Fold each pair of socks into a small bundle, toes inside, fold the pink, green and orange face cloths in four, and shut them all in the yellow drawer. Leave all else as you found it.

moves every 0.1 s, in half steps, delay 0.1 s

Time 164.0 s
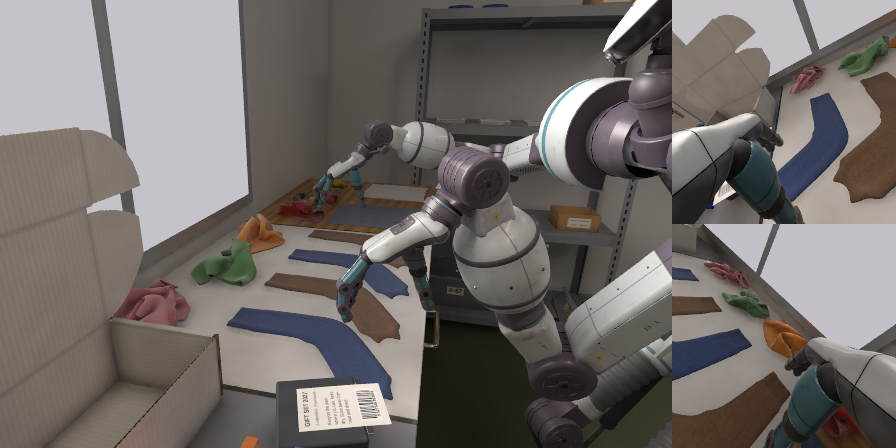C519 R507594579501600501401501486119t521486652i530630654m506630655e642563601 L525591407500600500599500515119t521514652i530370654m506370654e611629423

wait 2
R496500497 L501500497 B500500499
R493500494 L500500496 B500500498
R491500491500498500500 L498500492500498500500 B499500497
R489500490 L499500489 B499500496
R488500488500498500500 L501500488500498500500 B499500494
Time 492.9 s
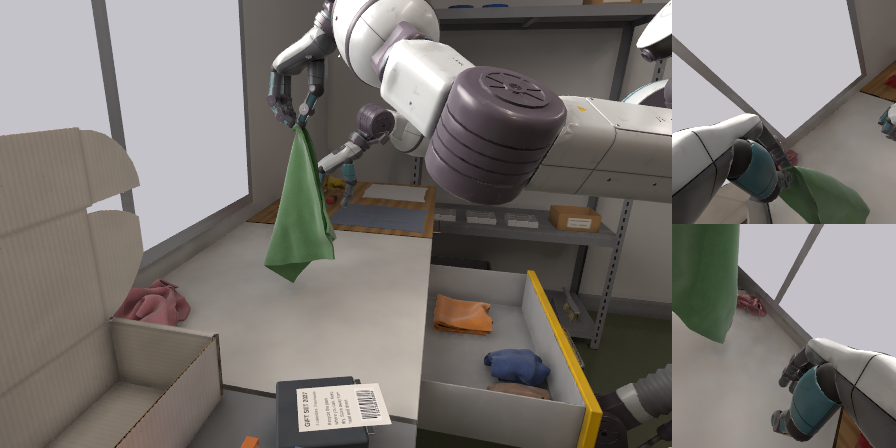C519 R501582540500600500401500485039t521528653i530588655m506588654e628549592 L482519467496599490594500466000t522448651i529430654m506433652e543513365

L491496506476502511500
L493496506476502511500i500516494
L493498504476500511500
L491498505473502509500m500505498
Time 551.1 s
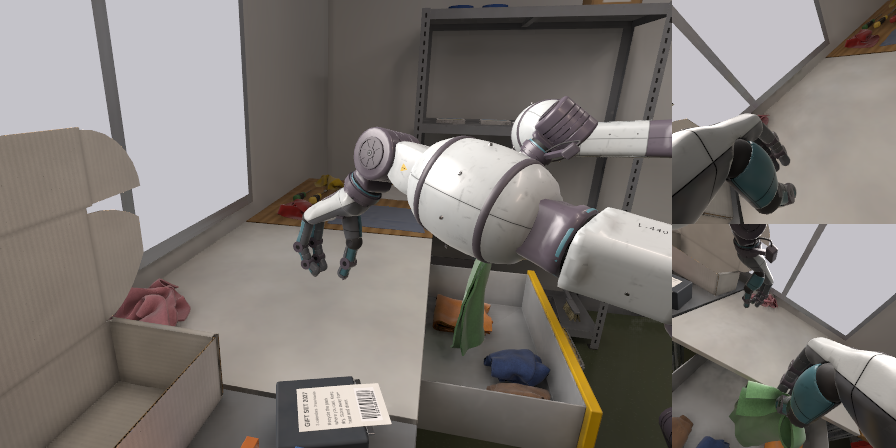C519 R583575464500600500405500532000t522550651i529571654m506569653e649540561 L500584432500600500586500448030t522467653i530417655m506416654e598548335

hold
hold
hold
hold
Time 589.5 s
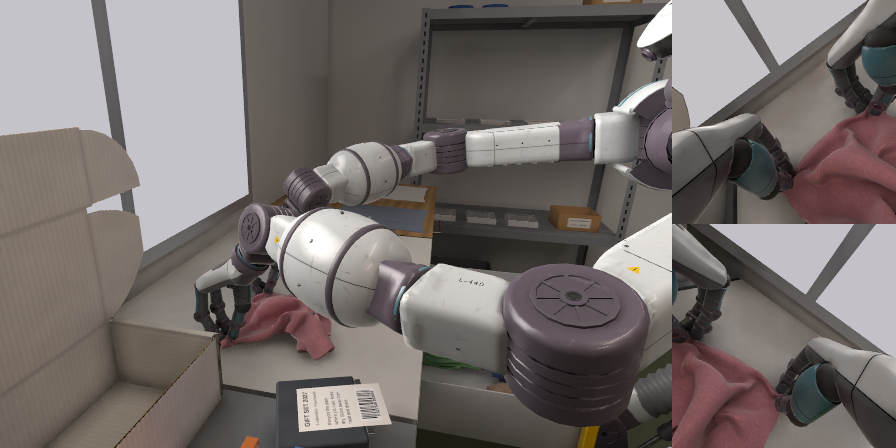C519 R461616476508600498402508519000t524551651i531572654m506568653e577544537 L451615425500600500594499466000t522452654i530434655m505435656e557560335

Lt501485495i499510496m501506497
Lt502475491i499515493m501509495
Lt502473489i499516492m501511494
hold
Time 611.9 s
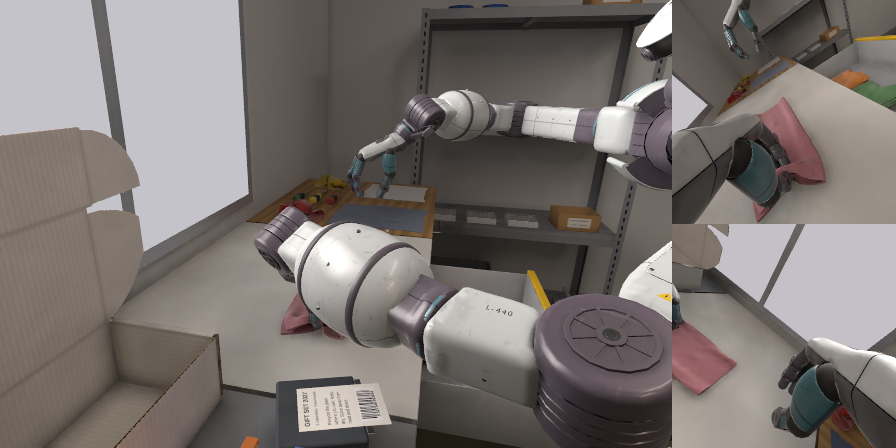C519 R526573536490600500401490505032t521532653i530584655m506584655e650527604 L494615436501600505484505401005t523449649i530425652m506423652e562564329

L502504508t501489496i500511497m500505499
L502504506t501488496i500512497m500505500
L500504508m500504500
Lt501486495i499513496m500504499
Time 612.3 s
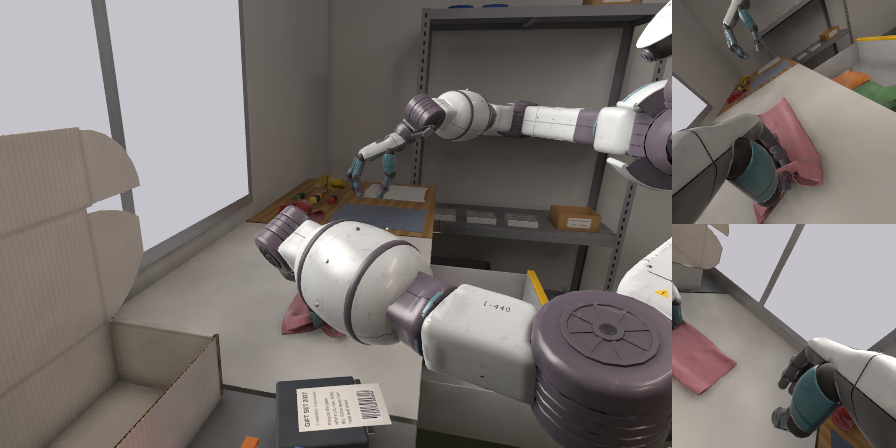C519 R526573536490600500401490505032t521532653i530584655m506584655e650527604 L494615437501600505484505401002t524449649i530426653m506427652e561564329

L502504508i499513496m500505499
L502504508t501485495i500514496
L502506508i500514495
Lt501483494i500515495m500505499
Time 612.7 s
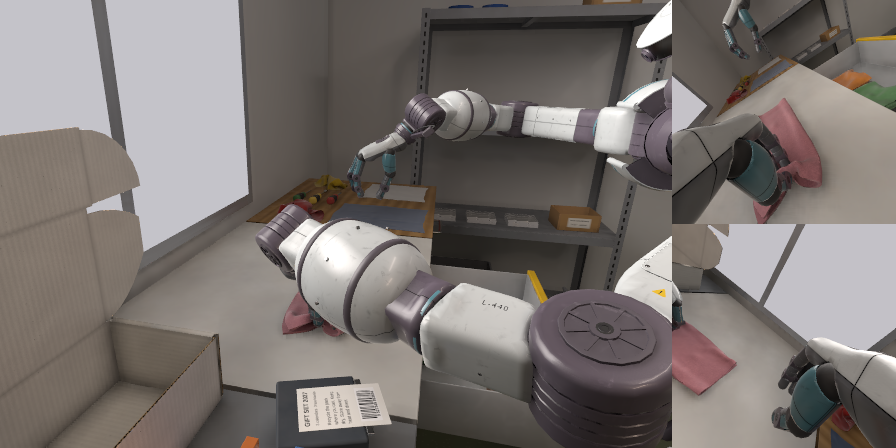C519 R526573536490600500401490505032t521532653i530584655m506584655e650527604 L494615439501600505484505401001t524449650i530427654m506429652e561564330

L501506502
Lm500505498
Lt501482493i499516494
hold
Lm501505498
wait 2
L501498502m500505498
L501490502
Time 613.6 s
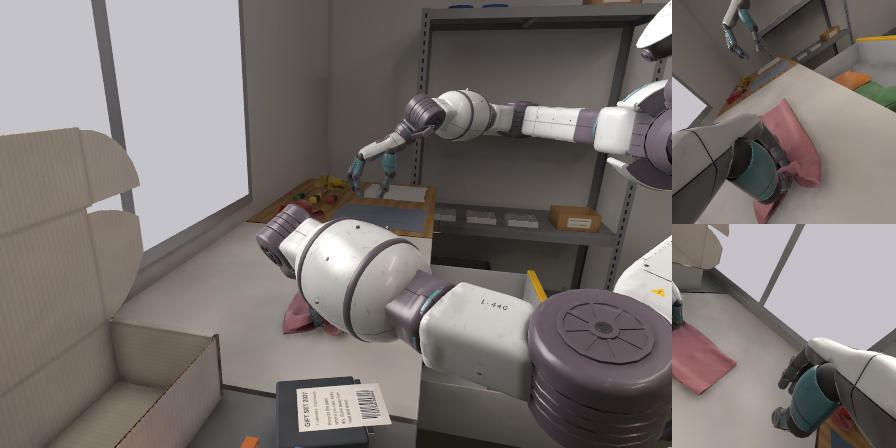C519 R526573536490600500401490505032t521532653i530584655m506584655e650527604 L494615439501600505484505401000t523449650i529427654m506430653e561564330

L499476504
L500466506t501482493
L502460506
L503462505500498500500
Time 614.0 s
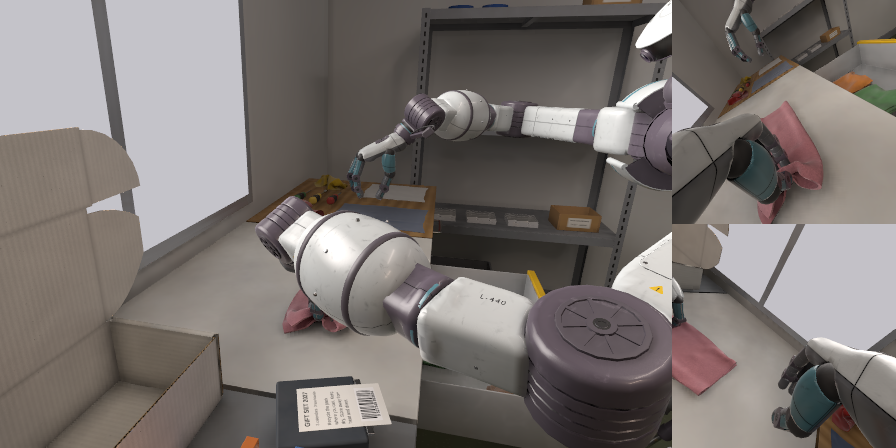C519 R526573536490600500401490505032t521532653i530584655m506584655e650527604 L494610440501600505484505401000t523449651i529427654m506430653e560562330

L502462506t501482493i500517494m500506498
L502462508
L503462510498498501500t501481493e491478505
L503462512i500518493e491478505
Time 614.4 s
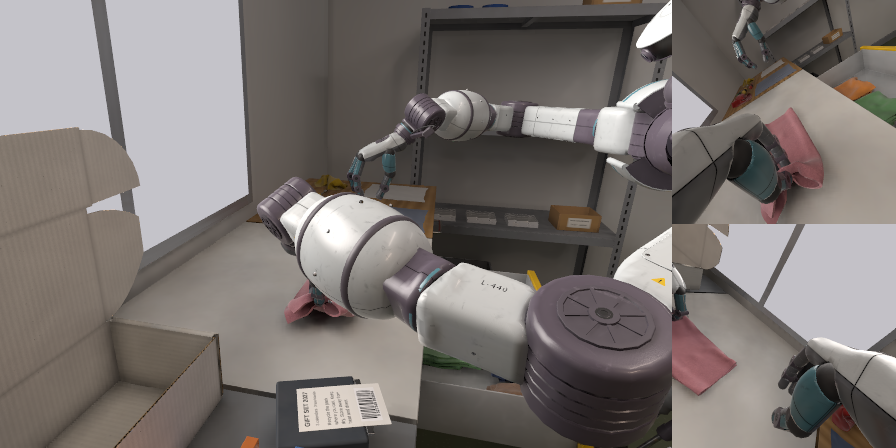C519 R526573536490600500401490505032t521532653i530584655m506584655e650527604 L495602441501600505485505401000t523449651i529427654m506430653e559559330

L501462512498498501500m501506497e491478505
L503466512498498499500t501480492
L503472510
L502478508500498500500m500507497
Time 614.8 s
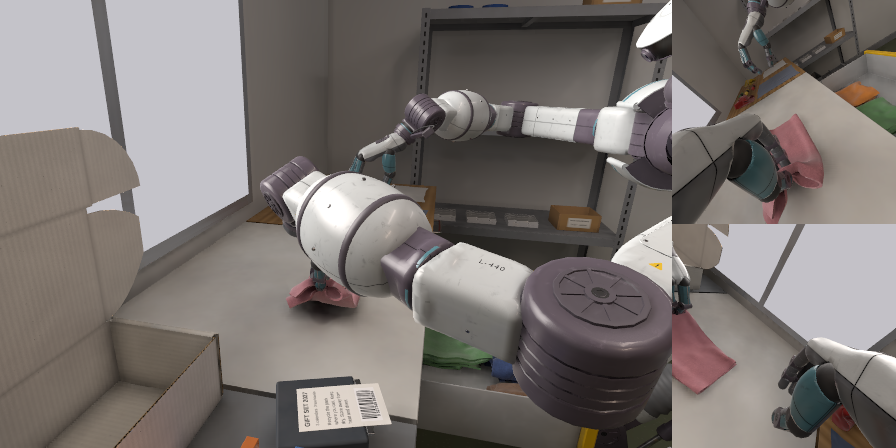C519 R526573536490600500401490505032t521532653i530584655m506584655e650527604 L495595443501600503487503401000t523449651i529427654m506430653e557555331

hold
L500496500
hold
hold
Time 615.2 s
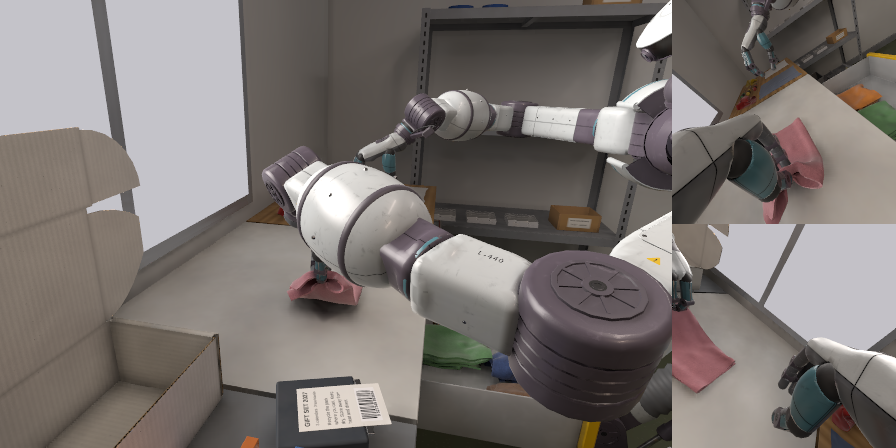C519 R526573536490600500401490505032t521532653i530584655m506584655e650527604 L495593444500600503488503401000t523449651i529427654m506430653e557555331

hold
L502488506
L504476514
L506460523
L508452529498500501500
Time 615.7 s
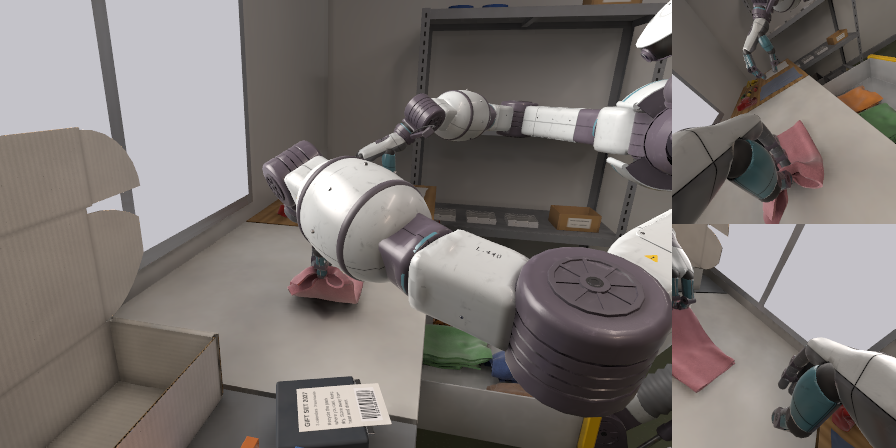C519 R526573536490600500401490505032t521532653i530584655m506584655e650527604 L496589446501600503488503401000t523449651i529427654m506430653e556553333

L506444531498498501500
L508444529e484470519
L507444525500498500500e487470514
L506442523500498500500e486470516
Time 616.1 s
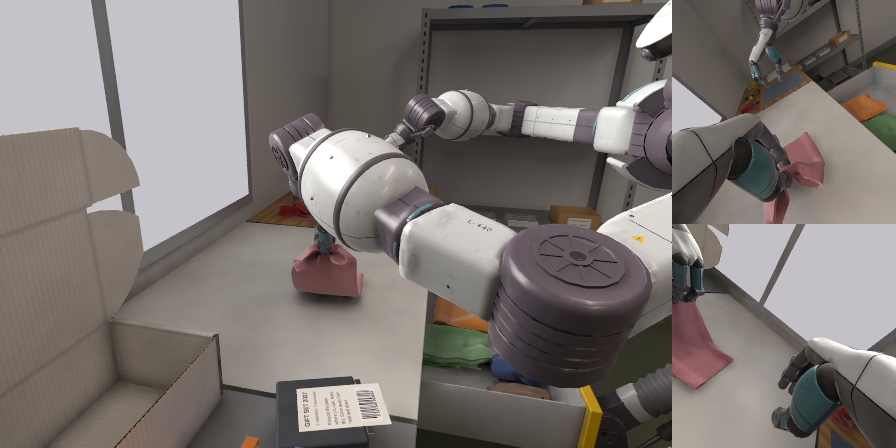C519 R526573536490600500401490505032t521532653i530584655m506584655e650527604 L497576452500600502489502401000t523449651i529427654m506430653e553548336

L506444523500496500500e486474518
L507442525e486470518
L507438525498496501500e487470520
L509438525498494501500e487468520
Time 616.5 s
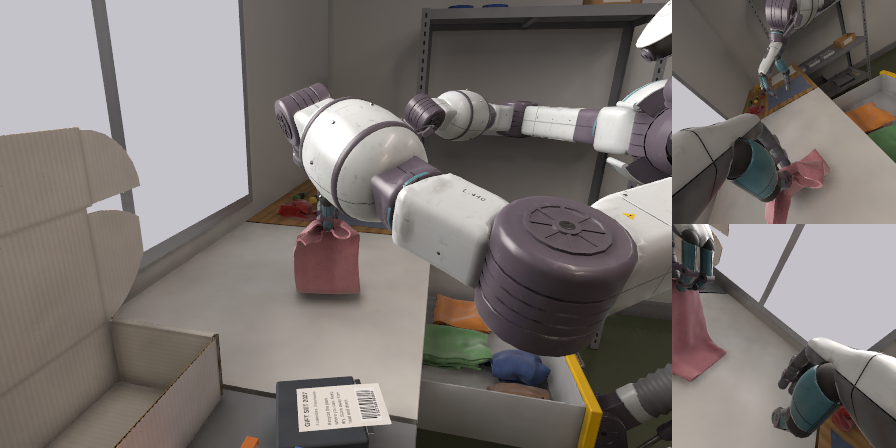C519 R526573536490600500401490505032t521532653i530584655m506584655e650527604 L499565457500600501492501400000t523449651i529427654m506430653e551542340

L511434524498492501500
L512436522498490501500
L511438518498490501500
L511446511499488498500
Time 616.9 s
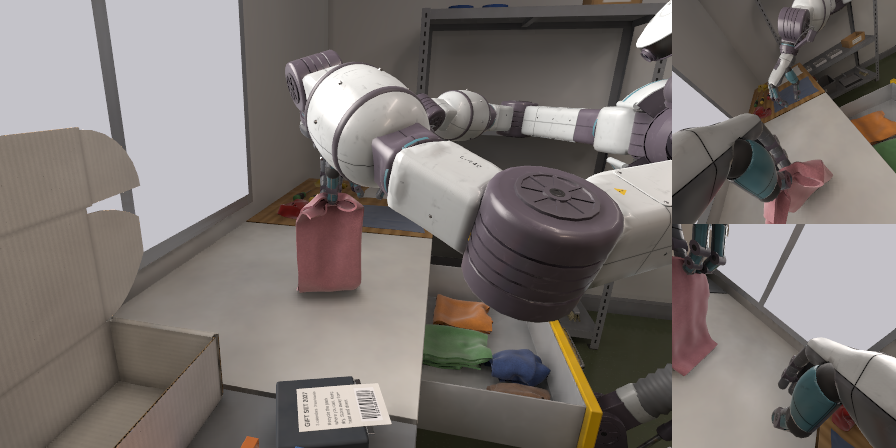C519 R526573536490600500401490505032t521532653i530584655m506584655e650527604 L501554461500600500497500400000t523449651i529427654m506430653e548536343

L510454506499486498500
L510464499500484500500
L513468494501480502500
L516474490500476500500e511474470
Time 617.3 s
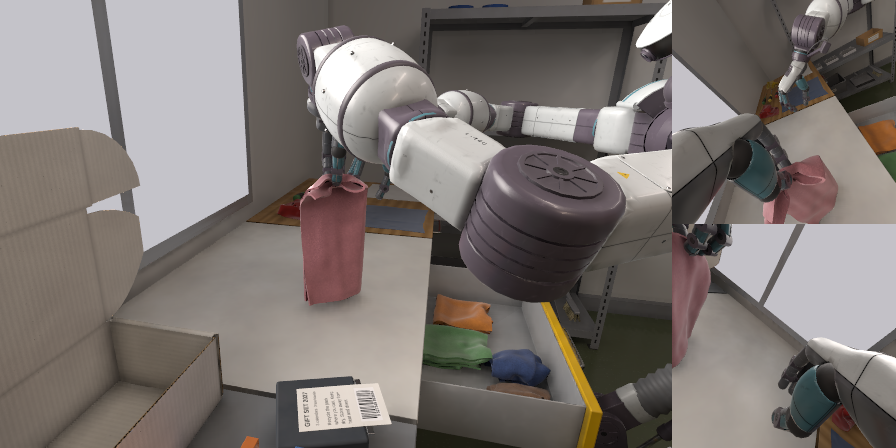C519 R526573536490600500401490505032t521532653i530584655m506584655e650527604 L503546461500600500508500400000t522449651i529427654m506430653e549532342

L519474487500470500500e513476465
L521476484500468500500e514478467
L522480484500466500500
L522482482500466500500
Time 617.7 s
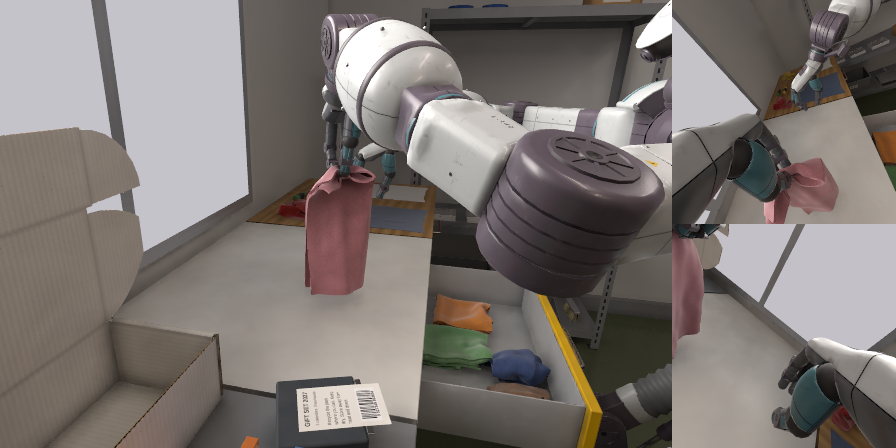C519 R526573536490600500401490505032t521532653i530584655m506584655e650527604 L507541458500600500530500405000t521449651i529427654m506430653e551527336

L522488482500466500500
L522490482500468500500
L520496482500468500500
L518496483500470500500
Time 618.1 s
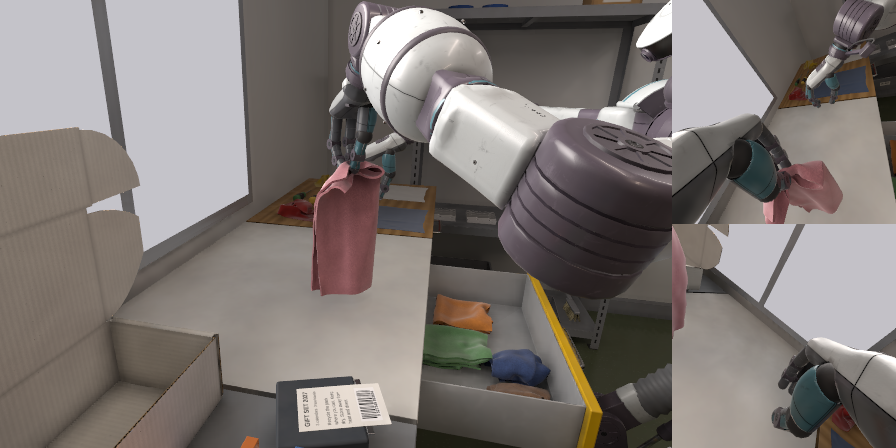C519 R526573536490600500401490505032t521532653i530584655m506584655e650527604 L511539455500600500551500414000t520449651i529428654m505430654e554525330

L518498483500470500500
L520498482500470500500
L520498482500470500500e511484480
L518498483498470501500i500517494
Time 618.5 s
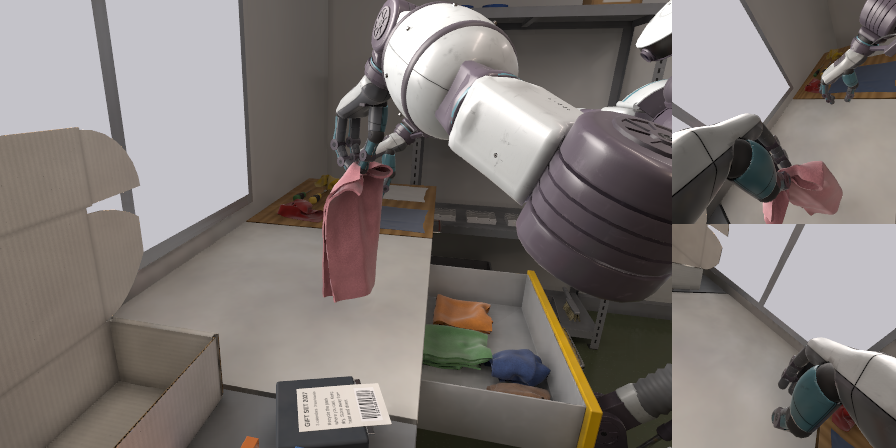C519 R526573536490600500401490505032t521532653i530584655m506584655e650527604 L515539451500600501568500426000t520449651i529428654m505430654e556523326

L517498479498470501500
L518500481500470500500
L519500478500470500500t505479491i499517493m501508497
L519498478498470501500
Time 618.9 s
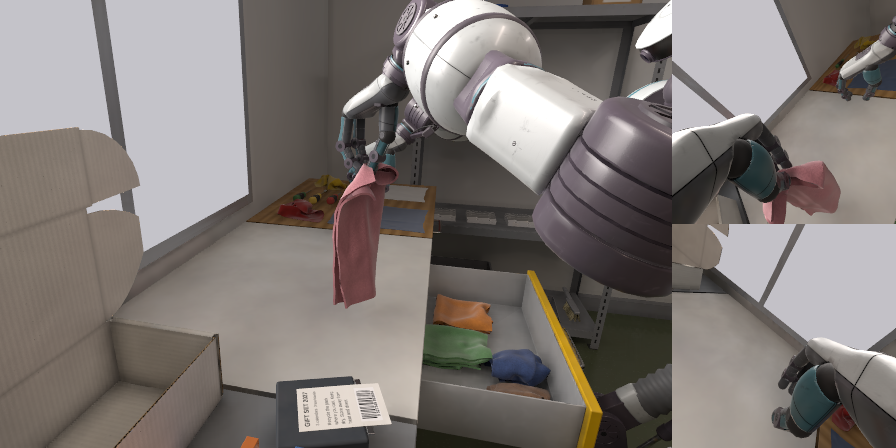C519 R526573536490600500401490505032t521532653i530584655m506584655e650528604 L518538447500600501582500442000t519449651i530430654m506430654e558521323

L517498479498470501500
L517498479500470500500
L517500479500470500500e505486495
L517500477498472499500e503482497
